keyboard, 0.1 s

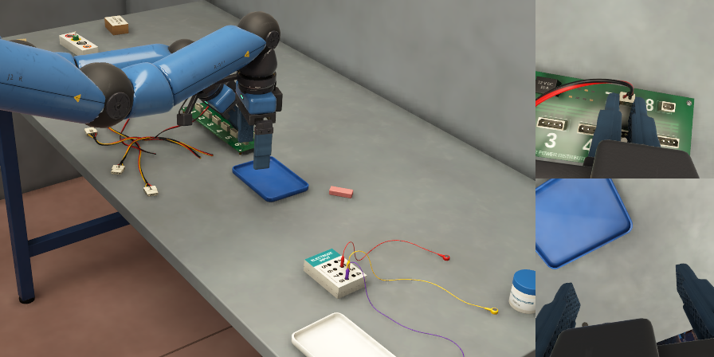R 5 746 1362, 0 100 0, 29 0 -96, 94. L -26 826 1622, 49 79 36, 59 1 -81, 12. Camera 859, 2 51 86, 100 -4 0

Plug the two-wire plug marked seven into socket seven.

L> r1 z10
